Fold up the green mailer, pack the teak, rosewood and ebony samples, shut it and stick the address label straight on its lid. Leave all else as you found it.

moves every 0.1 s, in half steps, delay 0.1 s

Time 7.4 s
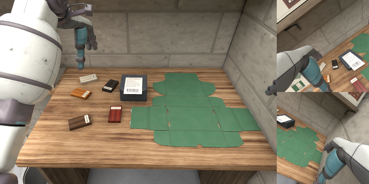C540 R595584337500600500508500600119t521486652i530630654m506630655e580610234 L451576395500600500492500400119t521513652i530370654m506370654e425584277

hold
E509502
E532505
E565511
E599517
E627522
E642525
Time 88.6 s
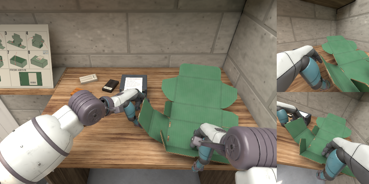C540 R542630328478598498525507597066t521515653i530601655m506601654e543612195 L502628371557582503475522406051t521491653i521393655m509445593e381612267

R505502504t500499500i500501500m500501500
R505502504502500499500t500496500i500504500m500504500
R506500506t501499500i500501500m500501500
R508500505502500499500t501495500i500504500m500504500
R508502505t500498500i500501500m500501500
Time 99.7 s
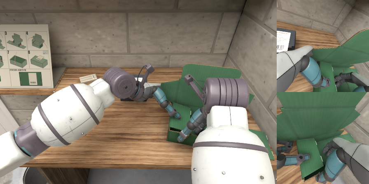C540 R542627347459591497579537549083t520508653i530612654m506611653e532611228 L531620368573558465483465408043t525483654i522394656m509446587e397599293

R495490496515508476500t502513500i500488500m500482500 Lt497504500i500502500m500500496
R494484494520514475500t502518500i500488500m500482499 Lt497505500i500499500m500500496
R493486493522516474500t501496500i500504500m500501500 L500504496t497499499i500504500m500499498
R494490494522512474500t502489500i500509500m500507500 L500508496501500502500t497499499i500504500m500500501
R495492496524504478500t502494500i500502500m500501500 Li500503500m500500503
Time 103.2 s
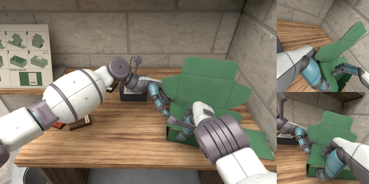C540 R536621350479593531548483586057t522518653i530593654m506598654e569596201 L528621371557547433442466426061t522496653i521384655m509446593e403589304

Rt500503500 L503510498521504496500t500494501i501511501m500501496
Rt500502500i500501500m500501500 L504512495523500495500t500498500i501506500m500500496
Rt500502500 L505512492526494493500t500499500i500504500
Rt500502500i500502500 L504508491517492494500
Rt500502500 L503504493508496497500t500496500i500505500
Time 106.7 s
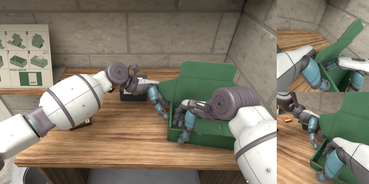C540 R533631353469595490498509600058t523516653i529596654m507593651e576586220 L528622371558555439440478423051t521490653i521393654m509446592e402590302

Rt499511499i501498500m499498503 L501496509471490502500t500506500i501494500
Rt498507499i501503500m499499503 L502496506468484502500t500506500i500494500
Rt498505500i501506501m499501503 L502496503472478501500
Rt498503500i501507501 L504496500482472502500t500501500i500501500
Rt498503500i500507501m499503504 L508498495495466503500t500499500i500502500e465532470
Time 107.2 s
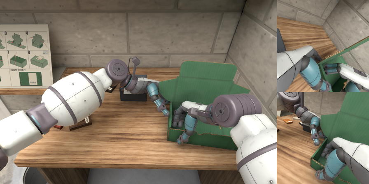C540 R533632354469595492497507600057t524515653i529592654m507591651e576586220 L528620372565540436450459424061t522497653i522385655m509446593e401592300

Rt498502500 L509500492504466502500t500498500
Rt498502500i500506501 L509506492516472499500i500501500
Rt498502500m499504504 L508508495527480497500t500495500i500505500m500500499
Rt498502500i501505500 L507510496536490496500t500499500i500502500m500500501
Rt498502500 L503514498538496497500t500498500i500502500m500500501
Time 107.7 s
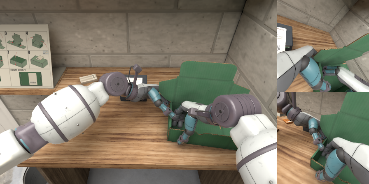C540 R533632354469595493497507600060t523513653i529596655m507591651e576586220 L530621370579546458470469410056t523495653i522390655m509446592e394600291

Rt498501500 L502520499540500496500t498493500i500506500m500500499
L501524497542502495500t495488500i500510500m500501496
L501528497542502495500t492484500i500514500
L501532497540502496500t490500500i499497500m500500502
L502532499529500498500t486504500i500494500m500499503
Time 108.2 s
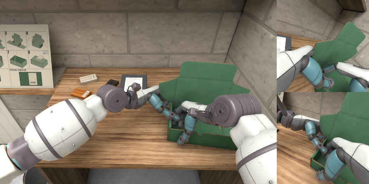C540 R533632354469595493497507600062t522513653i530599654m506591651e576586220 L531622370581554475470501405044t539487653i521400655m509447590e391604285

L503534501518500498500t480506500i500492500
Lt476506500i500497500
Lt471506500
Lt468506500i500501500
Lt465506499
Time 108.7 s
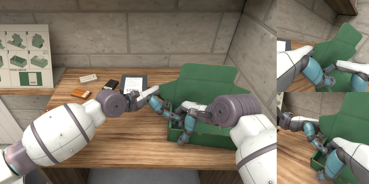C540 R533632354469595493497507600062t522513653i530599654m506591651e576586220 L530622370581554478470507405050t543489653i521392655m509446593e390604284

L503534498508500502500t464507498
L503530501498500504500t462509497i500498500e497500502
L503526505484500505500t462507497i501500500e500494512
R499526498492500503500 L501520509475502506500t461510495i500497500e506490517
L496514509474502507500t463508494
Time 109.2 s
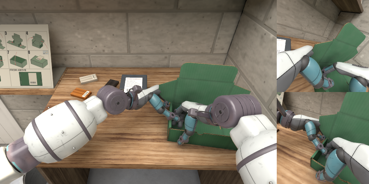C540 R533632354469595493497507600062t522513653i530600654m507591651e576587220 L531621370580554473472494404054t530493654i522392655m509446592e393603287

R498526497 L495508510474504507500t465510493i500494500
R501526497 L493502512472506508500i500497500
L491500513476512511500t475509493i500496500
L492500514484520515500t481507494i500497500m500500501
L492500514496526519500t485505496
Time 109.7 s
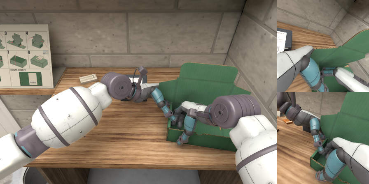C540 R533632354469595493498506600062t522512653i530599654m507590651e576587220 L532620371575551458473467410068t508504651i521386655m509446593e397597295

L491502513503528519500t499500500i500501500
L494508506517522513500t514496504i500499500
L500512500530512502500t520491505i500505500m500500498
L501518494537504495500t514483504i501514501m500500496
L503520493539502494500t507477503i501518501m500501496
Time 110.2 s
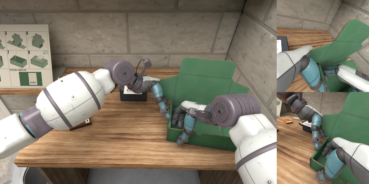C540 R533632354469595493498507600062t522512653i530600654m507589651e576586220 L529620372563564455463474411070t516507652i521388655m509446592e395593300

L508528490539500494500t504469502i502520500m500500496
L512534490539498494500t500468501i501516499m500500496
L517538489530496495500t496474501i500507499m500500496
Lt493479501i500501499m500500496
Lt490484501i500497499m500500496
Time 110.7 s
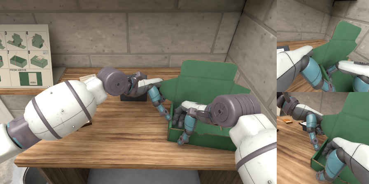C540 R533632354469595493498507600062t521512653i530600654m506589651e576586220 L527619372565569468458497409060t532504653i522402655m509446586e390595297

Lt490485501i500497500m500500496
Lt490486501i500496500m500500496
Lt490487501i500493500m500500498
L523538492t491490501i500491500m500500508
L529532493t489488501m500500510
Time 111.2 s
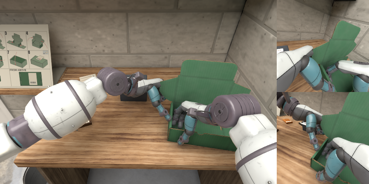C540 R533632354469595493498507600062t521512653i530600654m506589651e576586220 L527619372565569467458496410064t532504653i522394655m509445582e390595297

L533526496t488486501m500500509
L536532496t487484501m499499508
L536540496t485482500m499498508
L535542495t484479500m499498507
Lt483476500
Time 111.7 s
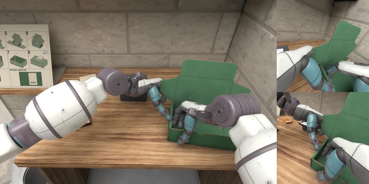C540 R533632354469595493498507600062t521512653i530600654m506589651e576586220 L527619373565568467458496409069t530507652i522389655m508446596e391595297

Lt481474499
Lt480472499
L533542493517492501500t479469498m500500501
L533542496t478468498
Lt477466497m500499500
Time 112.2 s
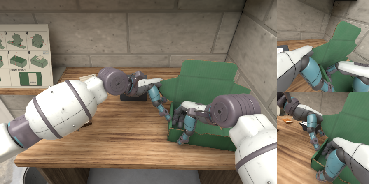C540 R533632354469595493498507600062t521513653i530600654m506590651e576586220 L527619372565568466458495409067t528504653i522389655m508446597e391595297

L534542497t477465496m500500499
Lt477464496m500500499
Lt478463495m500500498
Lt478462495m500500498
Lt479462494m499500497
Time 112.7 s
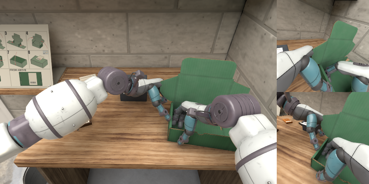C540 R533632353469595493498507600062t521513653i530600654m506590651e576586220 L528619372565568465458494410063t524501653i522389655m509446595e391595298

Lt480461494m499499497
Lt480461493
Lt480460493
Rt500502500m500508503
Rm500510503 Lt482461493
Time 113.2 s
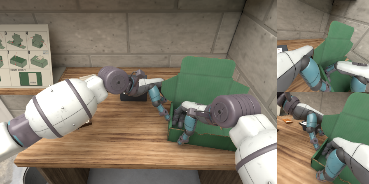C540 R533631353469595493498507600062t521513653i530600654m506591651e576586220 L528618371564568464457493410061t521499653i522389655m508445592e391594298

hold
Lt483461494
Lt485462494m501500500
hold
L528540506t486461495
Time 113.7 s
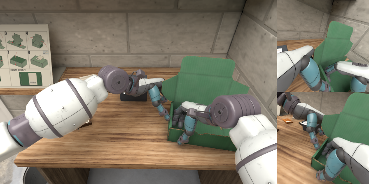C540 R533632353469595492498507600061t521514653i530600654m506592651e576586220 L528618371564568465457494410060t519498653i522389655m509445592e392594298

L523528507m500500501
L519518507516490499500t488462495
Ri500499500m500503504 L512498504508492497500t496481496i499501499
L502486503492494498500t501497500i499499499e501494502
L503494501477498501500t505503502i500502500
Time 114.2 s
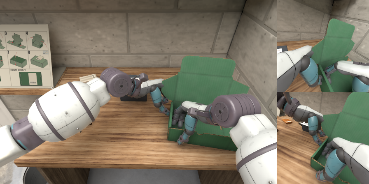C540 R533632354469595493498507600061t522513653i529599654m507590650e577587220 L529619372565569467460494408025t501463648i521390654m509445594e392596297

L506502501469500503500t508513504i500498500m499501499
L506510498464500504500t511514504i500503500
L505514497463500505500t512520504i500499500
L506514494462500503500t513517503i500502500
L507512493467494504500t513518502i500498500
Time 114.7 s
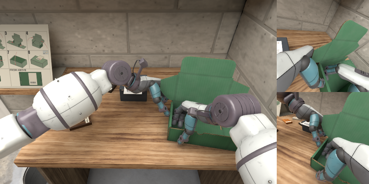C540 R533632354469595493498507600061t522513653i529599654m507590651e576586220 L528619372563557448460466415046t508484652i521390654m508446593e397591302

L510512494474484504500t513515501i500498500
L507512493486484504500t511510500
Lt504503500
Lt500499500
Li500503501
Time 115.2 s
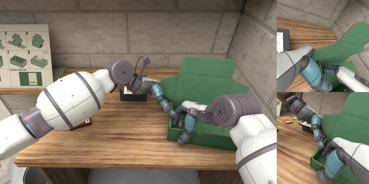C540 R533632354469595493498507600061t522513653i529599654m507590651e576586220 L529620370567553447468456416061t523497653i521386654m508446593e398592301

hold
Li500504501
Lt499501500i500503500
R497518495m499505504 L499506503497512499500t499500500i500504500
R500506496i500501500m499508504 L496508509497526495500
R502496499492500503500t500501500i500503500m499510503 L494508513497534492500
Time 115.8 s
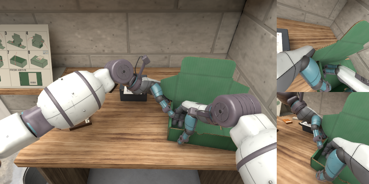C540 R533631354469595492498508600061t521514653i529599654m506591652e577586220 L529620371563552442461456419060t521497653i521386654m508446593e400590303

R504486502m500511502 L495508510499534491500t500499500i500503500
R502486503i501503500m500512502 L496508505505526492500t500498500
L497510499512516492500t500494501i500506501m501500499
R499502498t499502500m500501500 L500512496516510495500t500494501i500507501m501500497
Ri501502501m500498500 L501514494516508495500t500494500i501508501
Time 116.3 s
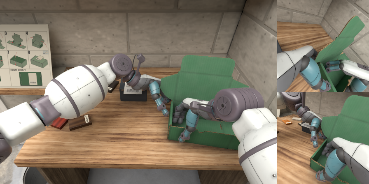C540 R533629354468594490498510599070t522512653i530602654m506604655e577585221 L527621372553553434442465426054t521492654i521389655m509446592e404586306

Rt499503500 L502514496517508494500m500500497
Rt499504500 L502518496517508494500i501505500
Ri500499500 L504516495517508494500m500500498
Rt500507500i500497500m500499500 L503516493516508495500t500497500i500506500
Rt500510500i500495500m500498500 L503518493517508494500t500496500i500507500
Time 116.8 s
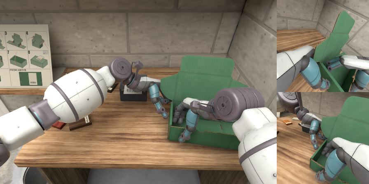C540 R534628354468594490498510599070t522511653i530602655m506602654e577585222 L528624373552560439436480426048t521488653i521393655m509446588e403588304

Rt500509500 L503518493521506492500
Rt500507500i500499500 L503520493527504490500t500497500i501507500
Rt500504500m500501500 L501520494530502488500t500497500i501507500m500500499e478526473
Rt500503500i500502500 L501522494533502484500t500494500i501509500
L501522494533500484500i501509500m500500498
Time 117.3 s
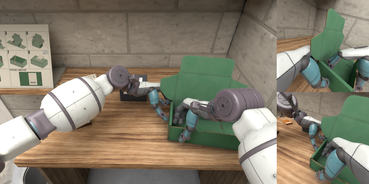C540 R533629354468594490498510599067t522513653i530599655m506601655e577585221 L529628373556568453433505426040t521482653i521398654m509446587e400593299

R497502502500492500500t500503500i500502500m500501500 L507522493528492484500t500495499i501509499
R492500503502482499500t500502500i500502500 L515518490518484484500t501495499i501509499
R490502506498478497500t500499500i500505500m500503500 L521516489510482486500t502496500i501504500
R491506508489482498500 L527516487506486491500t503496500
R491506508487488499500t499501500i502506500 L529516489506492494500t505493500i501502500
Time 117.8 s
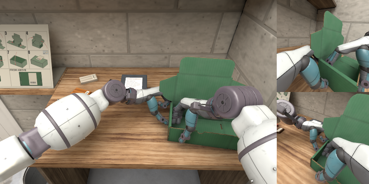C540 R533629354471595485487512598073t523509653i527600655m506604654e578583225 L530629373567568470441524423041t515486652i522404654m509446586e398600290

Rt498503500 L527518490t506491500i500503499
Rt497505500i503508500 Lt507489500i500504499
Rt497506500i504509500 Lt507487500
Rt497507500i504509500 Lt507486500i501504499
Rt497507500i505510499 L524518489501494494500t507485500i501505499m500499499
Ri505511499 Lt507484500i501506499
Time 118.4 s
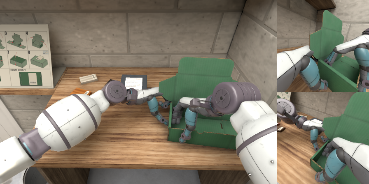C540 R533629354472595483487514598073t523510653i527601654m506604654e578583226 L530629373566568469440524423041t514487652i522406653m509445585e398600291

Rt496507500i506511500 Li501507500m500500499
Ri506511500 Lt508482499i501508499m500500499
R493510507i507511500 Li502509499m500500498
R492516510494492502500t496506500i507512500 Lt508480499i502510498
R491522508492492503500i507512500 Li502510498
R491526508489492502500i507513500 Lt508478499i501511498m500500499
R491530508t495507500 L524518489i502512498
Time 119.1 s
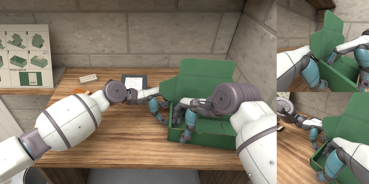C540 R533629354472594483488514598073t522510653i529602654m507604654e577583227 L530629373566569469440523424041t514487651i522407653m509445583e399599291

R491532508489494502500t495508500i507513500 Lt509477499i502513498m500500499
R490532506m498501501 Lt509476499i502514498m500500499
Rt495511500i507514500 Lt509476498m500499498
Rt496511500m497501502 Lt509475498i502516497
Rt496512500i507515500
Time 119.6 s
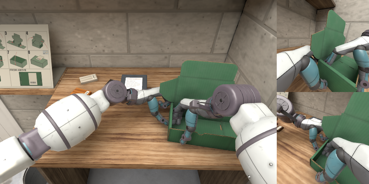C540 R533630354472595484489514598075t521508653i530603654m508604653e577584226 L530629373566569469440523424039t513485652i522407653m509445581e398599291

Rm496501502 Lt510474497i503517496m500500499
R489532509t496512500 Lt510473497i503518496
Ri508515499m495501502 Lm500500499
Rt497513500i508516499
R491532508 L519514497501500497500m500500499
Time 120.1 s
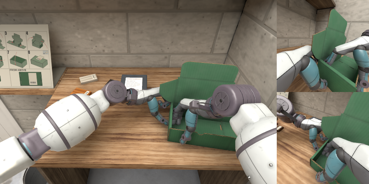C540 R533630354472595484489513599074t521509653i529603655m507604653e577584226 L530629373566569469440523424038t513485651i522408653m509444579e398600291

R491532508485494502500t497510501i506513500 L509510499495512503500
Rt499507501i504508500m497501502 L502502503488514508500
R494534509485496502500 L496496505481510512500
Rt500506500i502503499m498501501 L497494502473504513500t508486498i502516497
Rt500508500i500499500m499500501 L497490499465498513500t507493499i502514498
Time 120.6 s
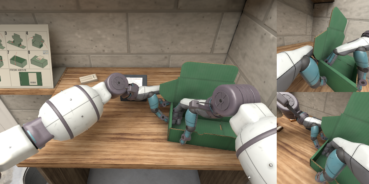C540 R533630354472595484490513599075t521507653i530602655m507603653e577584226 L529629373556570457431511428025t515471651i522406653m509444579e401593299

R495532503t501513500i500495500m499499501 L500488500464494514500t506501501i502511499
L501486497464494514500t502505501i501507499
Rt500512501i500498500 L501486497467492512500t501502501i501504500
Rt500509501i500501500m499501502 L501488497473492510500t498498499i500502500
Rt500507501i500503500 L502488499478492507500i501504501
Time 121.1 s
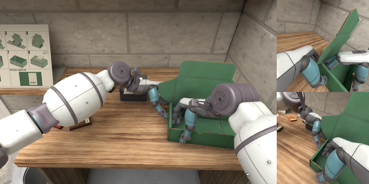C540 R533630355472594483489514598073t522506653i530598655m507602653e577584227 L528625373552561440436482426030t517472651i521399653m509444579e403588304

Rt500506501m499502502 L503488501480492506500i501506500
Ri500503500 L503490501478492507500i501507501
L503492501479492508500
Rt500511501i500501500m499501502 L504492500479492508500t501504501i501506501
Rt500513501i500499500 L504492500479490508500t503507502i502508501m500501503
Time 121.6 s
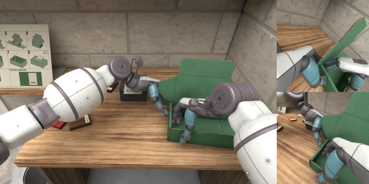C540 R533630355472594483489515598077t522503653i529600655m507601652e577584228 L527622372554552434443465426030t514470650i520394655m509444579e404587306

Rt500515501i500498500m499500502 L506492498482486509500t503511503i502507501
L508492495487478509500t505513503m500501506e482506497
L512494490492472510500t505517502i502505501m500500506
Rt500513501 L514498489498466511500t506515500i502506500m500500507
Ri501500500m499500502 L516504488505474508500t505512499i502506500
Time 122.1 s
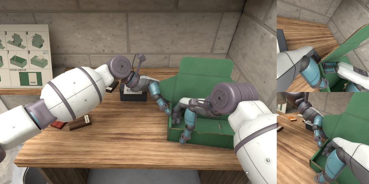C540 R533630355472594483489515598075t522505653i529599655m507602652e577584227 L528620372564548440460453421051t519490654i521390655m509446586e399590303

Rt500511501i501501500m499501502 L515508490513490506500t505508499i502501500m500500506
L512516492521502503500t500493500i501503500m500500503
L512522492529506501500t497489500i500502500m499500500
Rt500511500 L509530492533506500500t497489500m500500497
Rm499500502 L509536492535506499500t495491500i500506500
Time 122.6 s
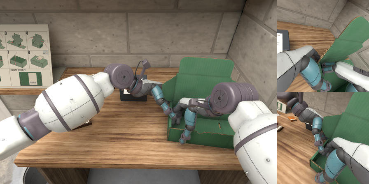C540 R533630355472594482489515598075t522505653i530599655m507602652e577583228 L530622370567558454467468411054t526493653i522390655m508446591e395593299

L504534495528504499500t494491500i500508500m500500498
Rt500508501i500501500m499500502 L504530495t491490500i501508500
Rt499506501i500502500 Lt488489500i501509500m500500498
Rt499505501m499501503 Lt487488499i501510500m500500498
Lt487487498i500511500m500500497
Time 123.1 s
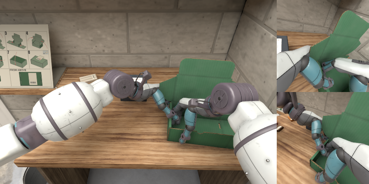C540 R533630355472594483489515598075t522505653i529600655m507602652e577584228 L531624370566564461466480408048t536488653i522395654m509445587e394595297

Rt500508501 Lt486488497i500510500m500500496
Rt500510501i501500500m499500503 Lt489492498i500508500m500500498
Rt500511501 L501522497502506499500t490495499i500506500m500501499
Ri500499500 L497520499501510502500t488500502i499502500m500500502
Rm499500502 L496518500500514504500t490506503i499498500m500503506
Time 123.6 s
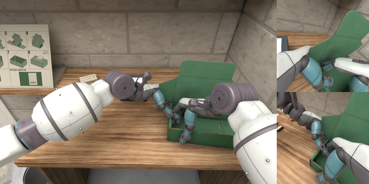C540 R533630355472594483489515598075t522505653i530600655m507602652e577584228 L531624370566565461465481408043t538484651i522397655m509444585e394594298

L494514502500514504500t484506502i499498500m500502507
L495514503501512502500t484506501i500499500
Lt481506500m499500505
Lt478506500i500501500m499499505
Lt476506500m499499505
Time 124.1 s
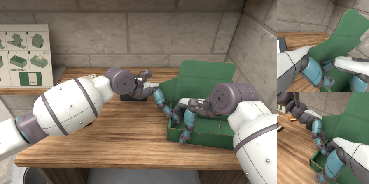C540 R533630355472594483489515598075t523505653i529599655m507603652e577584228 L530624370562566458461479410047t539487653i521393655m509447591e394593300

Lt474506499m500498505
Lt472506498m500497505
Ri501500500 Lt471506497
R499530498488498503500t498510500i501501500 Lt469508497i500499500
Rt497507500i501504500m499502502 L496520505506506498500t467507496i500501500
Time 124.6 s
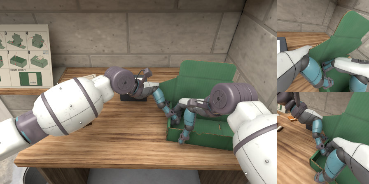C540 R532630355472594483489515598075t524505653i529600655m507603652e576584228 L530623370562566458462479410048t534488653i521393655m509446594e394593300

R500530496490498504500t497504500i501507500m499504502 L494520506t465510495i500498500m499498502
R498530494t497504500i501505500m499503503 L494520506508506497500t465508495i500499500m499498502
R498530494490500504500t496501501i501509500m499506503 L494520506508506497500t462511494i500496500
Rt495501500m498506503 L493522504508506497500t463509493m499499501
R500528496i501508500m498507504 Lt463508493
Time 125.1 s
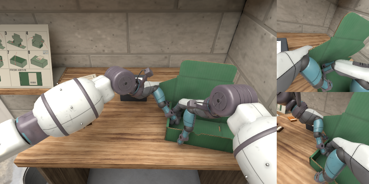C540 R532630354471594484491514599079t524505653i529605655m507604652e577584226 L531623371564567461465480408057t528495654i521391655m508445594e395593300

Rt495503500i501507499m497508504 L491524501508508497500m500499500
Rt495504500i501507499m496508504
Rm496510504 L491524501t468505493m500500501
Rm496511505 Lt469505493m500501500
Rt495505500i502505500m495511505 Lt470504493
